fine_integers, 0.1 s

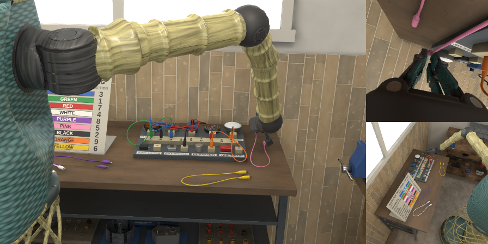R 922 -622 80, 87 25 -43, -28 96 -1, 11. Base. Camera -932 -658 775, 92 16 -35, 18 -98 2
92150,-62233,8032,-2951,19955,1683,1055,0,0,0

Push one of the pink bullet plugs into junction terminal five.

91861,-60809,12244,-2647,20889,902,0,-6,1,-2
